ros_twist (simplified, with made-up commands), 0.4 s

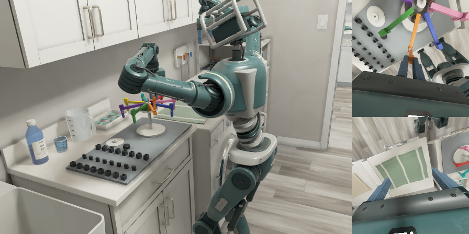R 346 -331 419, 0 0 -100, 0 100 0, 110. L 347 186 248, 3 -3 -100, -65 -76 0, 13. Base. Camera -471 1254 680, 51 -77 -37, -85 -53 -6

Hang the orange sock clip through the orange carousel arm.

right_twist: {linear: {x: 0.000, y: 0.000, z: 0.000}, angular: {x: 0.00, y: 0.00, z: 0.00}}
right_gripper: {position: 0.110}
left_twist: {linear: {x: -0.001, y: 0.005, z: -0.017}, angular: {x: -0.01, y: -0.02, z: 0.00}}
left_gripper: {position: 0.000}
cmd_vel: {linear: {x: 0.000, y: 0.000}, angular: {z: 0.000}}
